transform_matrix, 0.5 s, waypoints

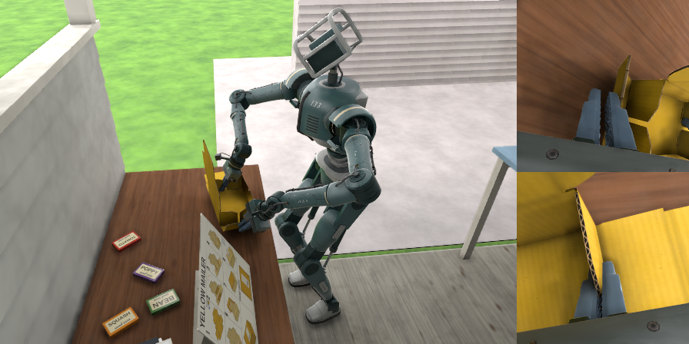R 472 -111 801, 51 0 -86, -2 -100 -1, 2. L 475 249 873, 50 -42 -76, 1 -87 49, 7. Base. Camera 741 1298 1839, -25 -79 -56, -95 30 0
right matrix: 0.861 -0.020 0.508 0.472 -0.023 -1.000 0.000 -0.111 0.508 -0.012 -0.861 0.801; gripper: 0.002
left matrix: 0.864 0.014 0.503 0.475 0.258 -0.870 -0.420 0.249 0.432 0.493 -0.755 0.873; gripper: 0.007
base: 0.000 0.000 0.000

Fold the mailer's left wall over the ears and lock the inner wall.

right matrix: 0.858 -0.015 0.513 0.471 -0.018 -1.000 0.000 -0.109 0.513 -0.009 -0.858 0.798; gripper: 0.000
left matrix: 0.861 0.012 0.508 0.476 0.260 -0.869 -0.421 0.187 0.437 0.495 -0.752 0.880; gripper: 0.050
